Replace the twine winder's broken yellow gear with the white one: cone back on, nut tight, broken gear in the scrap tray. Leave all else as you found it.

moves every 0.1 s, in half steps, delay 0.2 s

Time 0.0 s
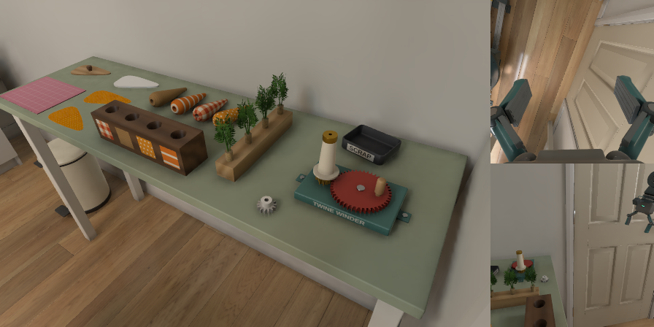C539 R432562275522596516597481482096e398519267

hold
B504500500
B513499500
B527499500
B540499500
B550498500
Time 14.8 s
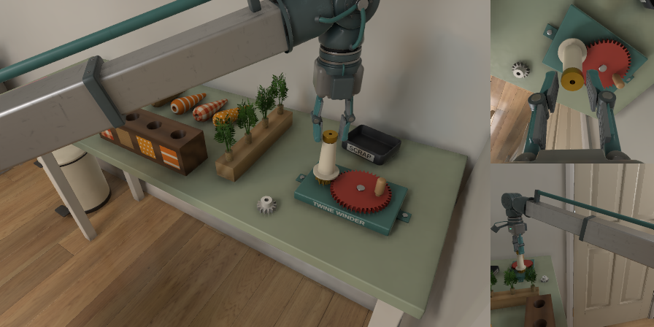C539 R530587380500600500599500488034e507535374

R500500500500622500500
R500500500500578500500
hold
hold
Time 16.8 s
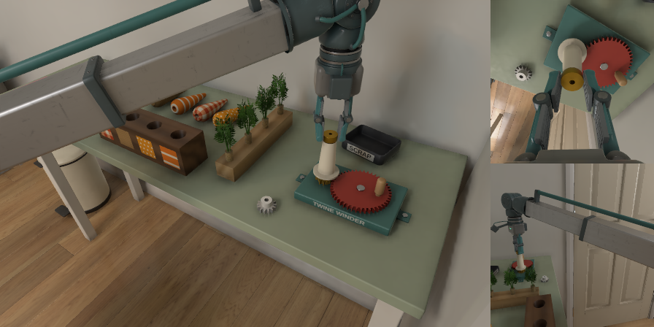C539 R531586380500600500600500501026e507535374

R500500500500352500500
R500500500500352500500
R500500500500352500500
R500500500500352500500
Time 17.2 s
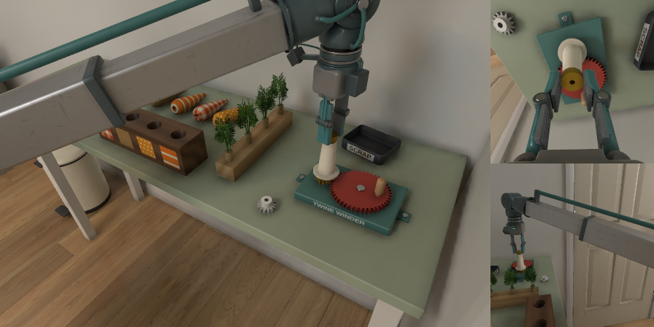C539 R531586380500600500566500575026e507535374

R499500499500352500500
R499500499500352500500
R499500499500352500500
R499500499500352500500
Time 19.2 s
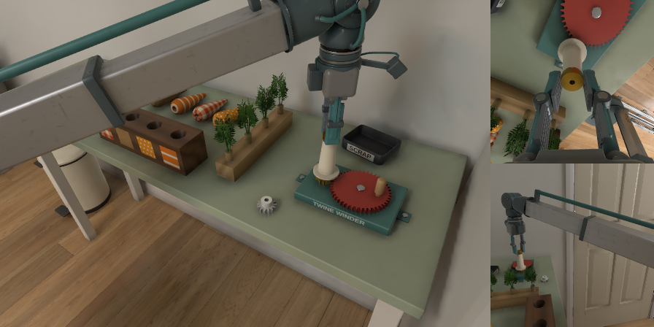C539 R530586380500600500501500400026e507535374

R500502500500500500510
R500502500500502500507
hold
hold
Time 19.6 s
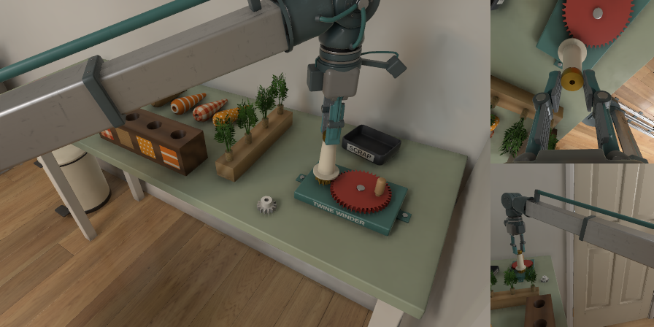C539 R530586380500600500503500400026e507535374

R500500500500508500500
R500500500500546500500
R500500500500590500500
R500500500500624500500
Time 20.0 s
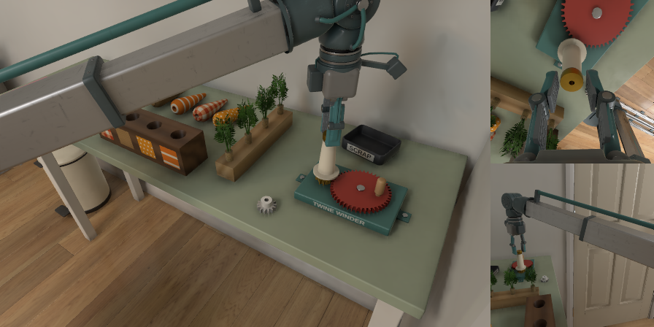C539 R530587380500600500499500400034e507535374

R500500500500640500500
R500500500500646500500
R500500500500648500500
R500500500500648500500
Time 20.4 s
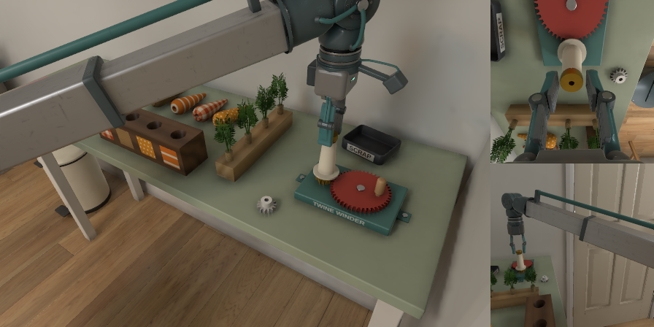C539 R530587380500600500437500422034e507535374

R500500500499648501500
R500500500499648501500
R501500501500648500500
R501500501500648500500
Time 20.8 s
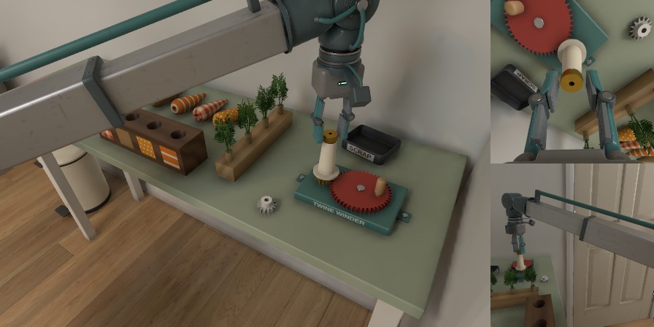C539 R530587380500600500400500494034e507535374

R500500500500648500500
R500500500500646500500
R500500500500646500500
R500500500500648500500
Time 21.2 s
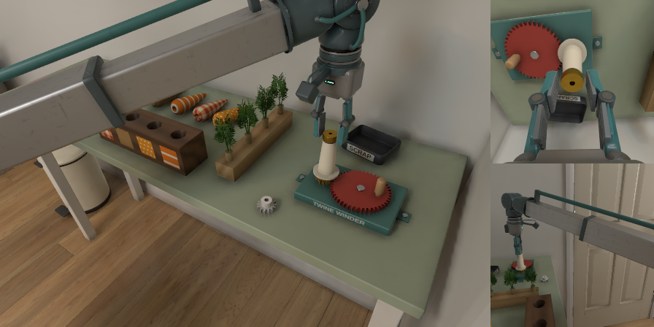C539 R530587380500600500428500570034e507535374

R500500500500648500500
R500500500500648500500
R500500500500648500500
R500500500500648500500
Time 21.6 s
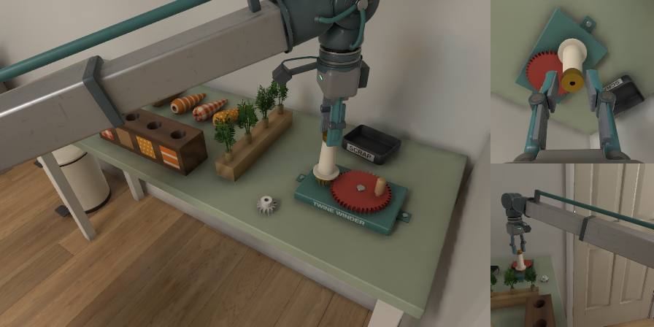C539 R531587380500600500503500600034e507535374

R500500500500648500500
R500500500500648500500
R500500500500648500500
R500500500500648500500
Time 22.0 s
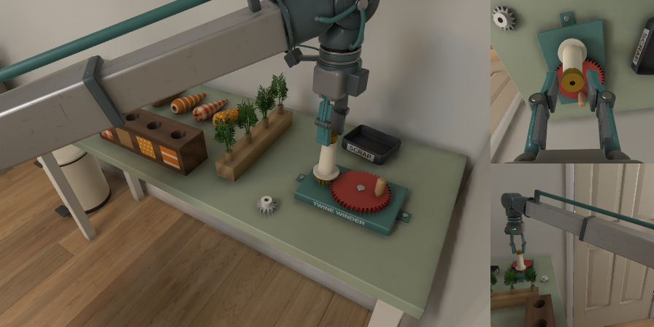C539 R530587380500600500576500565034e507535374

R500500500500648500500
R500500500500648500500
R500500500500648500500
R500500500500646500500
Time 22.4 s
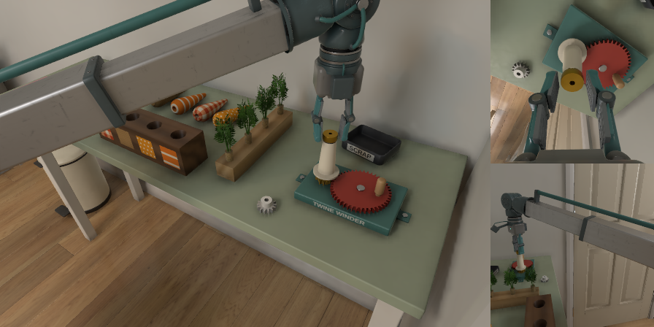C539 R530587380500600500599500487034e507535374

R500500500500640500500
R500500500500602500500
hold
hold
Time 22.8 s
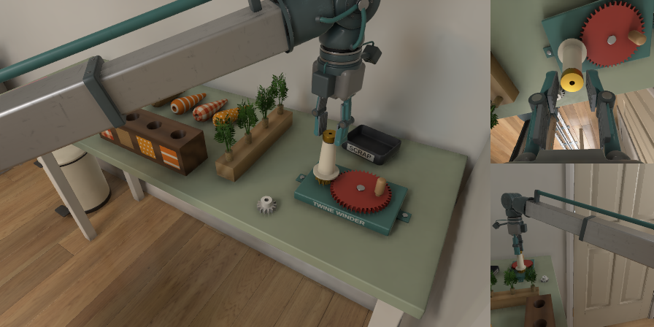C539 R530587380500600500560500420034e507535374

R500500500500506500488
hold
hold
hold
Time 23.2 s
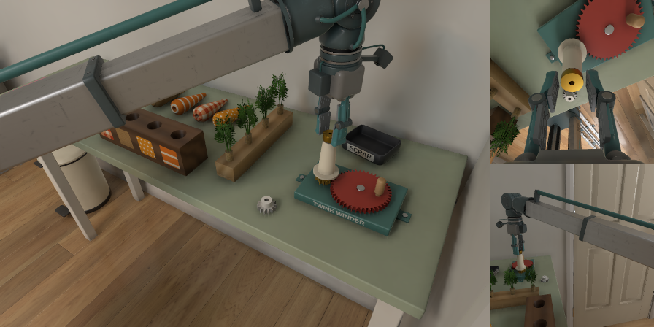C539 R531587380500600500546500411033e507535374

hold
hold
R500500500499492499500
R500500500500454500500
R500500500500410500500
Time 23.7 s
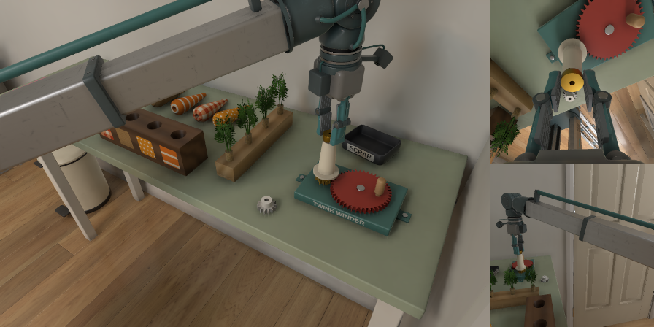C539 R530587380500600500546500411027e507535374

R500500500500376500500
R500500500500360500500
R500500500500354500500
R500500500500352500500
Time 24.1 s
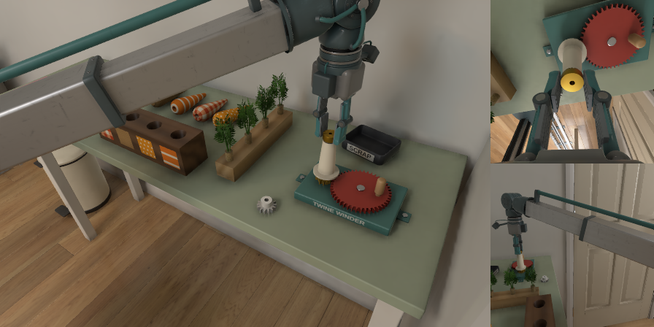C539 R530587380500600500576500435027e507535374

R500500500500352500500
R500500500500352500500
R500500500500352500500
R500500500500352500500
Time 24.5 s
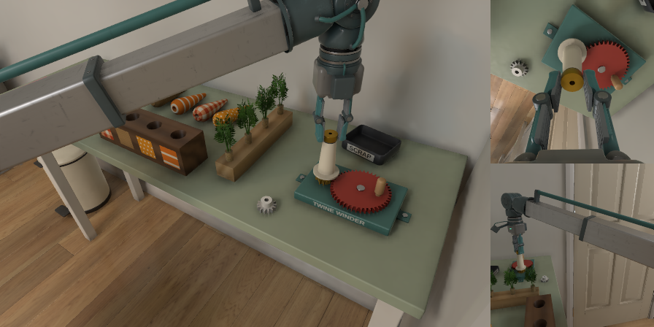C539 R531586380500600500599500512027e507535374

R500500500500352500500
R500500500500352500500
R500500500500352500500
R500500500500352500500
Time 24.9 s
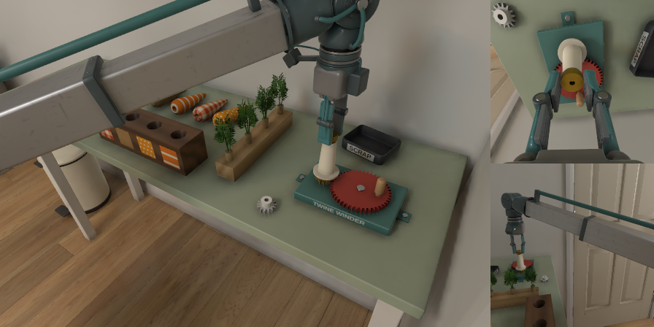C539 R531586380500600500549500587027e507535374

R500500500500352500500
R500500500500352500500
R499500499500352500500
R499498499500352500500
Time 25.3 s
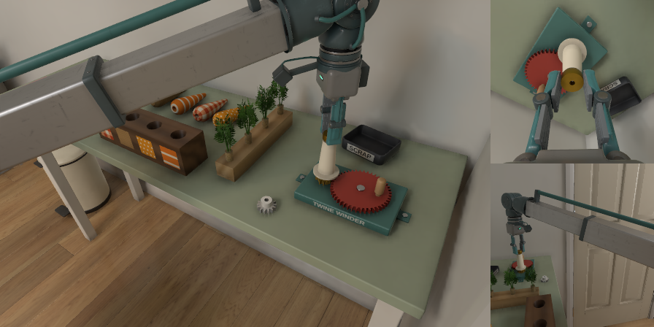C539 R531586380500600500479500598026e507535374

R499498499500352500500
R499498499500352500500
R500498500500352500500
R500498500500352500500
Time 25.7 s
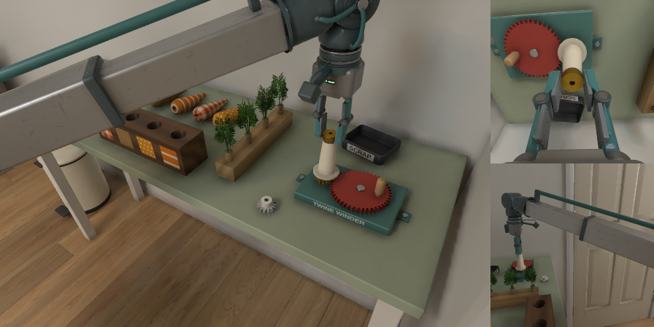C539 R531586381500600500413500550026e507535374

R500498500500352500500
R500498500500352500500
R500498500500352500500
R500498500500352500500
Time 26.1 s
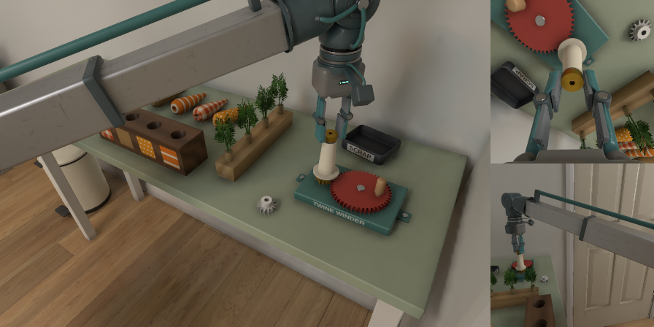C539 R530586381500600500405500470026e507535374

R500498500500352500500
R500498500500360500500
R500498500500398500500
hold
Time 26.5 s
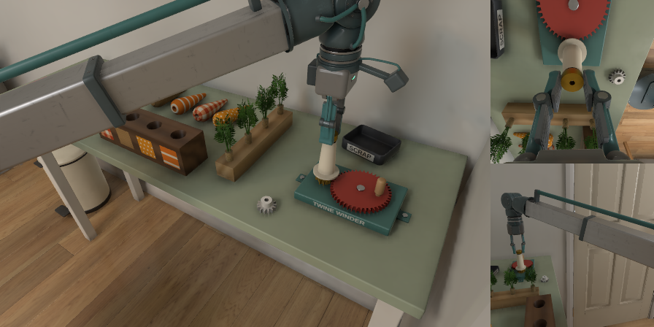C539 R530586380500600500458500409026e507535374

hold
hold
hold
hold
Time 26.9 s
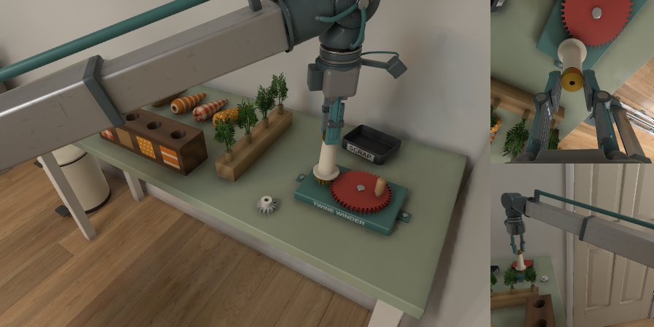C539 R530586380500600500501500400026e507535374

R500498500500500500510
R500498500500500500507
hold
hold
hold
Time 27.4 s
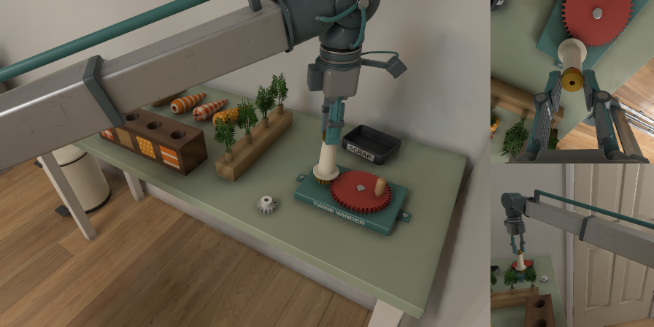C539 R530586380500600500502500400028e507535374

hold
R500502500500524500500
R500502500500568500500
R500500500500610500500
R500500500500634500500
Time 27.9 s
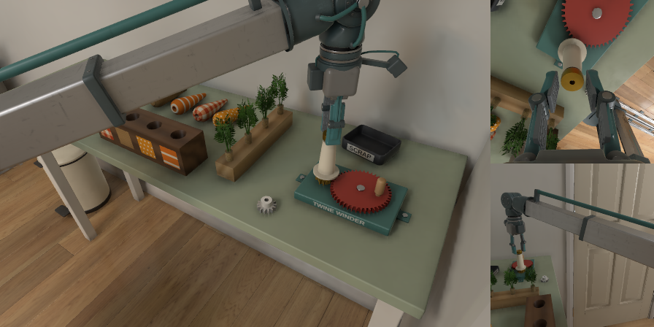C539 R530586380500600500499500400034e507535374

R500500500500644500500
R500500500500646500500
R500500500500646500500
R500500500500648500500
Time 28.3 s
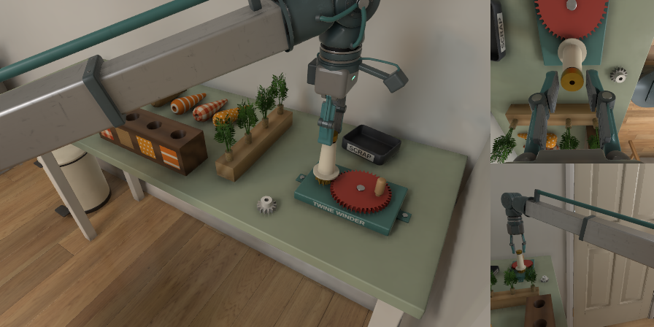C539 R530586380500600500437500422034e507535374

R500500500500648500500
R500500500500648500500
R500500500500648500500
R500500500500648500500
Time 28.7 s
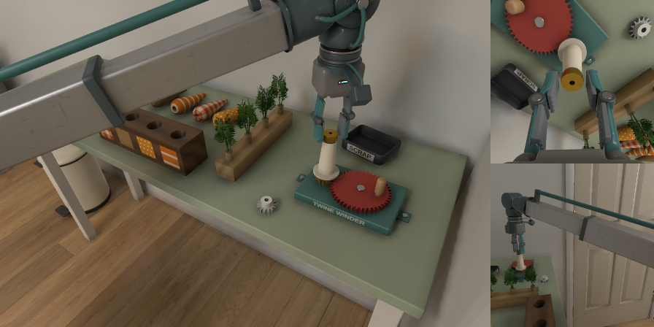C539 R530586380500600500400500494034e507535374

R500500500500648500500
R500500500500646500500
R500500500500646500500
R500500500500648500500
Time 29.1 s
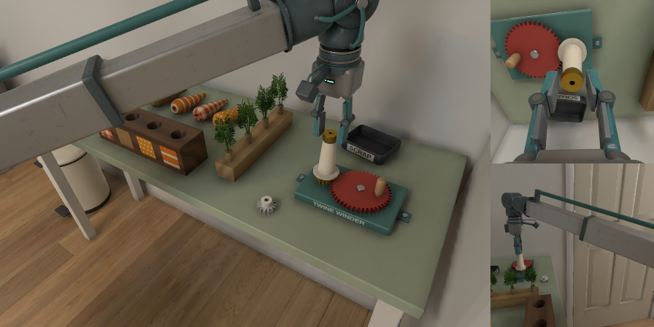C539 R531586380500600500428500570034e507535374

R500500500501648501500
R500500500501648501500
R500500500500648500500
R500500500500648500500
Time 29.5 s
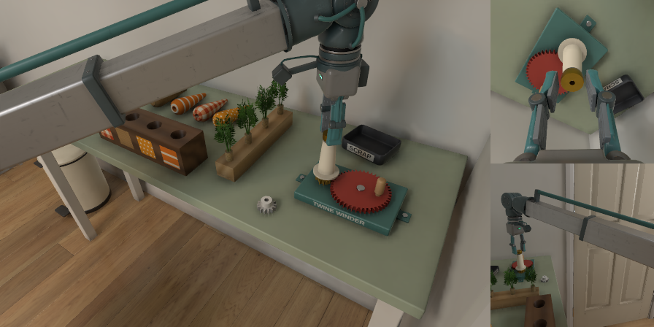C539 R530586380500600500503500600034e507535374

R500500500500648500500
R500500500500646500500
R500500500500646500500
R500500500500648500500
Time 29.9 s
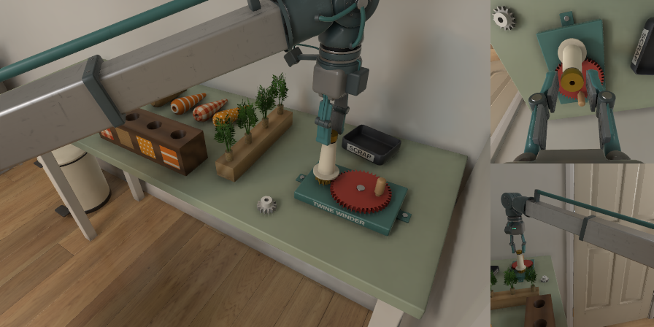C539 R530586380500600500576500565034e507535374

R500500500500648500500
R500500500500648500500
R500500500500648500500
R500500500500648500500
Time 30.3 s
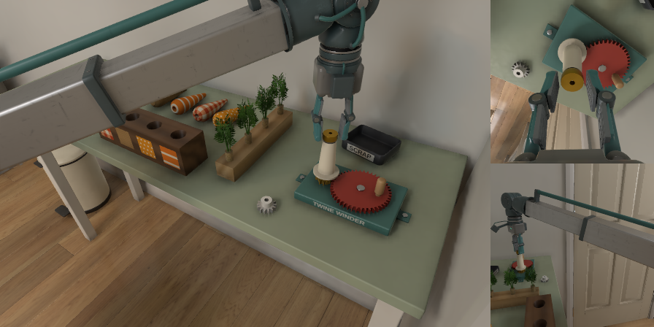C539 R531586380500600500599500488034e507535374

R500500500500622500500
R500500500500578500500
hold
hold
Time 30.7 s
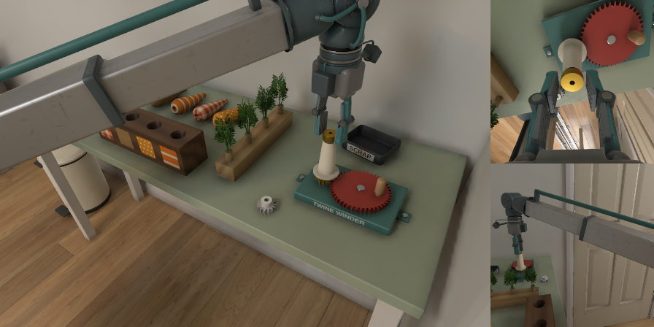C539 R531586380500600500560500420034e507535374

R500500500500504500488
hold
hold
hold
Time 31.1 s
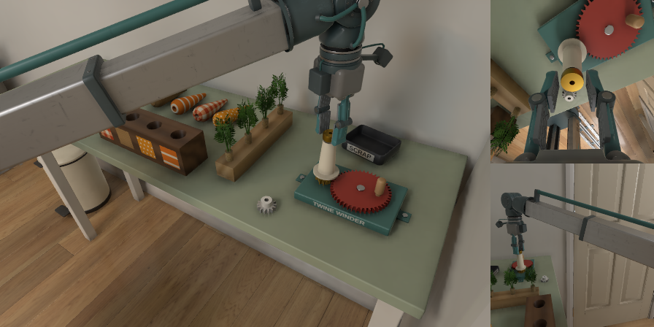C539 R530586380500600500546500411034e507535374

hold
hold
R500500500500474500494
R500500500500430500500
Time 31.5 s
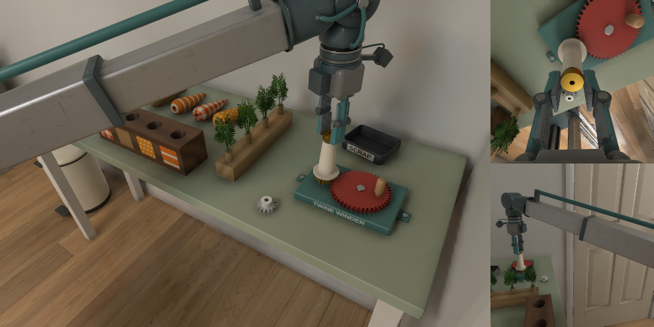C539 R530586380500600500546500411027e507535374

R500500500500390500500
R500500500500366500500
R500500500500356500500
R500500500500354500500
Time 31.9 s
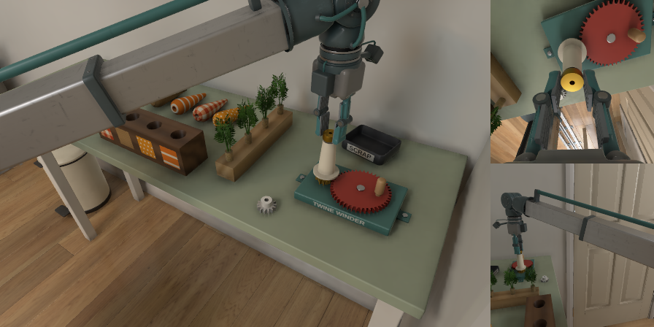C539 R531586380500600500570500429026e507535374

R500500500500352500500
R500500500500352500500
R500500500500352500500
R500500500500352500500
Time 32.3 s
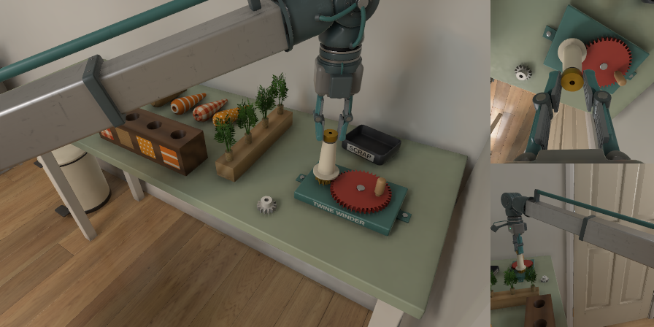C539 R531586380500600500600500502026e507535375

R500500500500352500500
R500500500500352500500
R500500500500352500500
R500500500500352500500
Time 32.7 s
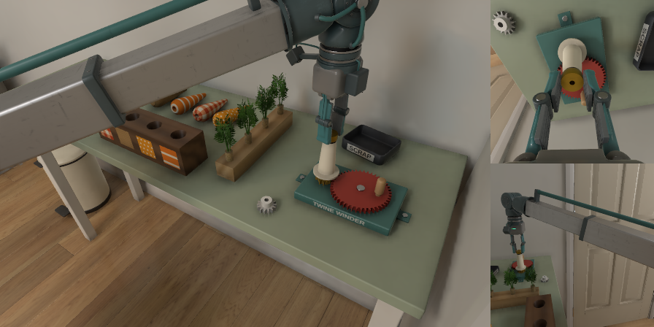C539 R531586380500600500566500575026e507535374

R500500500500354500500
R500500500500354500500
R500500500500352500500
R500500500500352500500
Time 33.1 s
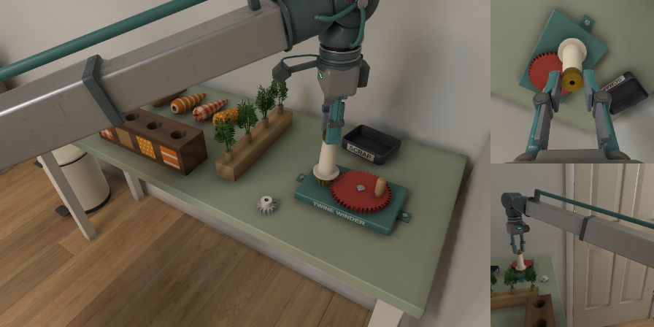C539 R531586380500600500489500599026e507535374

R500500500500352500500
R500500500500352500500
R500500500500352500500
R500500500500352500500
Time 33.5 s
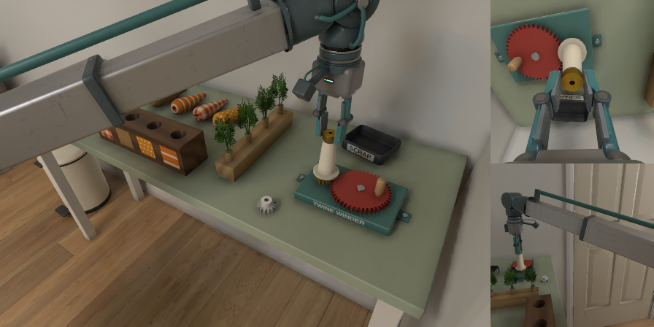C539 R531586380500600500419500559026e507535374

R500500500500352500500
R500500500500352500500
R500500500500352500500
R500500500500352500500
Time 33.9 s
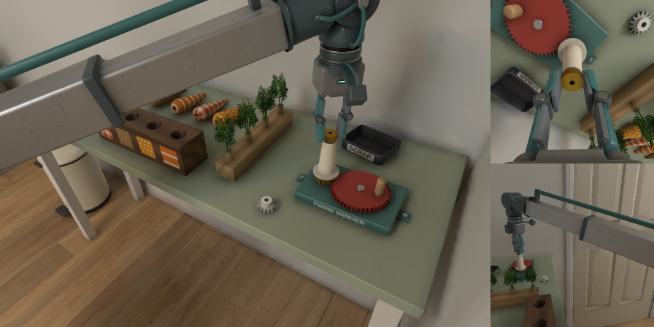C539 R531586380500600500402500480026e507535374

R500500500500352500500
R500500500500352500500
R500500500500378500500
R500500500500422500500
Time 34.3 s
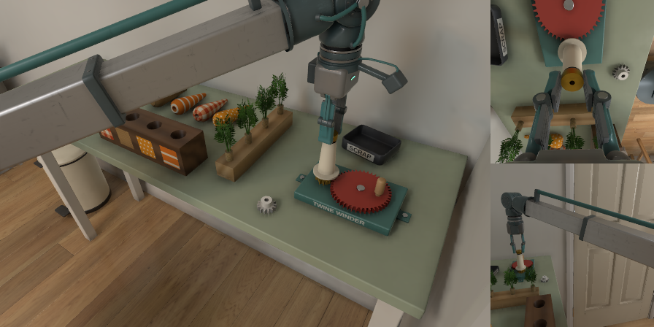C539 R530586380500600500458500409026e507535374

hold
hold
hold
hold
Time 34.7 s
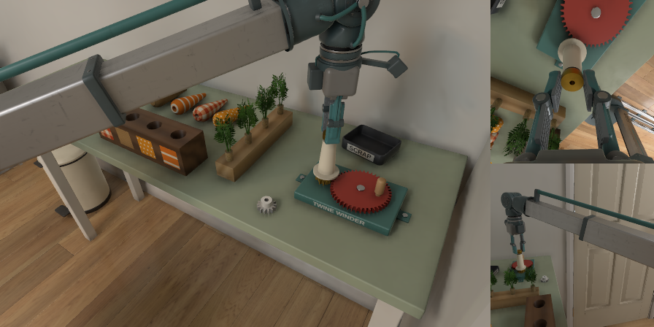C539 R530586380500600500500500400026e507535374

R500500500500500500510
R500500500500500500507
hold
hold
R500500500500506500500
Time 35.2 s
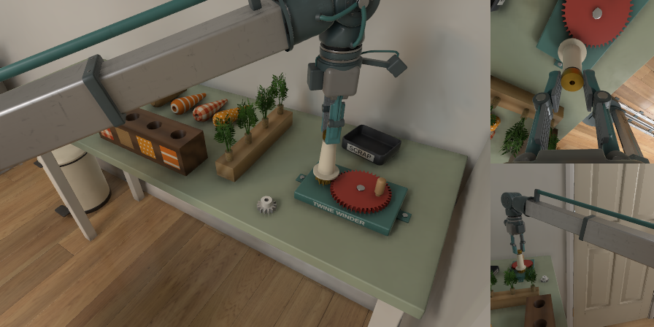C539 R530586380500600500502500400027e507535374

R500500500500546500500
R500500500500590500500
R500500500500624500500
R500500500500640500500
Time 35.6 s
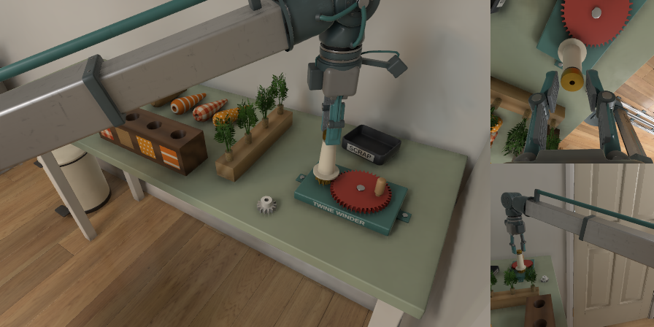C539 R530586380500600500495500400034e507535374

R500500500500646500500
R500500500500648500500
R500500500500648500500
R500500500500648500500
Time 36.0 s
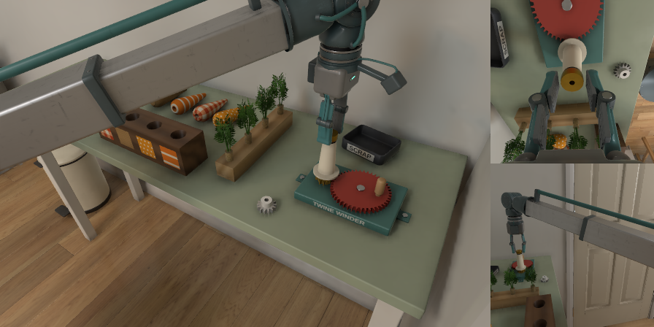C539 R530586380500600500430500429034e507535374

R500500500500646500500
R500500500500646500500
R500500500500648500500
R500500500500648500500
